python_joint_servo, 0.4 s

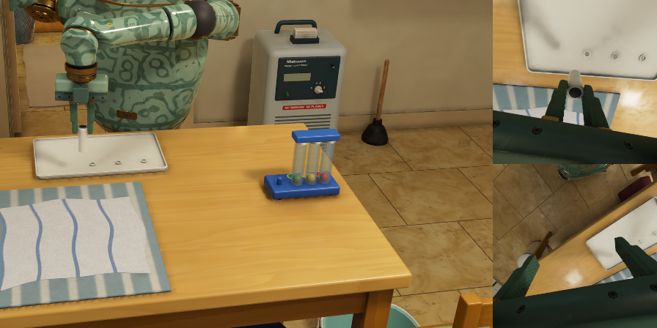R joints 150 39 -90 108 -95 132 -154, 380 -159 304, 0 0 -100, 0 100 0, 110. L joints 123 4 -107 59 147 -104 99, 606 22 118, 2 0 -100, -25 97 0, 22. Torso joints 216. Base. Camera 2200 564 938, -88 -9 -47, -14 99 7
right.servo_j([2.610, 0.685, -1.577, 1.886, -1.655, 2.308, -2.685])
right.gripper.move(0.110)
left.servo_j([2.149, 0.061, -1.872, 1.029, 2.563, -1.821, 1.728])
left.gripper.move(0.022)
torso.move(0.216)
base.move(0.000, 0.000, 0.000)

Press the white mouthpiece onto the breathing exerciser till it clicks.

right.servo_j([2.609, 0.684, -1.577, 1.886, -1.655, 2.308, -2.684])
left.servo_j([2.237, 0.307, -1.944, 1.237, 2.584, -1.797, 1.950])
left.gripper.move(0.000)
